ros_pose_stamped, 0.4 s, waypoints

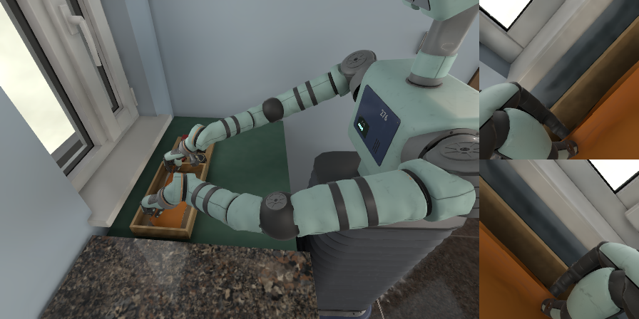R 687 -115 47, 17 0 -99, 98 -6 17, 0, tips 13 33 103, 14 46 104, 6 37 52. L 697 86 48, 18 -1 -98, -98 5 -18, 0, tips 13 -32 104, 14 -45 104, 6 -38 53. Base. Camera 409 506 663, 3 -75 -66, -100 -3 0
right_pose: {position: {x: 0.6872, y: -0.1147, z: 0.0469}, orientation: {x: 0.726, y: 0.682, z: 0.062, w: 0.060}}
right_gripper: {position: 0.0000}
right_thumb: {thumb_x: 0.0126, thumb_y: 0.0332, thumb_z: 0.1031}
right_index: {index_x: 0.0145, index_y: 0.0457, index_z: 0.1042}
right_middle: {middle_x: 0.0056, middle_y: 0.0375, middle_z: 0.0524}
left_pose: {position: {x: 0.6970, y: 0.0857, z: 0.0479}, orientation: {x: -0.687, y: 0.721, z: -0.066, w: 0.060}}
left_gripper: {position: 0.0000}
left_thumb: {thumb_x: 0.0126, thumb_y: -0.0316, thumb_z: 0.1036}
left_index: {index_x: 0.0139, index_y: -0.0450, index_z: 0.1039}
left_middle: {middle_x: 0.0057, middle_y: -0.0376, middle_z: 0.0530}
base: {forward: 0.0000, left: 0.0000, turn_left: 0.000}

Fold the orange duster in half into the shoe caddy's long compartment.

right_pose: {position: {x: 0.6914, y: -0.1148, z: 0.0508}, orientation: {x: 0.726, y: 0.683, z: 0.062, w: 0.060}}
right_gripper: {position: 0.0353}
right_thumb: {thumb_x: 0.0125, thumb_y: 0.0034, thumb_z: 0.1042}
right_index: {index_x: 0.0118, index_y: 0.0745, index_z: 0.1054}
right_middle: {middle_x: 0.0057, middle_y: 0.0370, middle_z: 0.0613}
left_pose: {position: {x: 0.7012, y: 0.0853, z: 0.0514}, orientation: {x: -0.687, y: 0.721, z: -0.066, w: 0.060}}
left_gripper: {position: 0.0355}
left_thumb: {thumb_x: 0.0127, thumb_y: -0.0031, thumb_z: 0.1047}
left_index: {index_x: 0.0118, index_y: -0.0749, index_z: 0.1053}
left_middle: {middle_x: 0.0057, middle_y: -0.0373, middle_z: 0.0596}
base: {forward: 0.0000, left: 0.0001, turn_left: 0.000}
